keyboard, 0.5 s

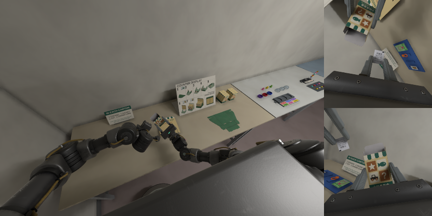R -17 650 439, -66 -25 71, 71 -48 51, 60. L -123 595 371, -17 60 78, -58 58 -57, 29. Base. Camera 1634, 0 75 66, 100 0 0

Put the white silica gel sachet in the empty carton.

R> x3 L> d53 r25 w42 e4 j5 x1
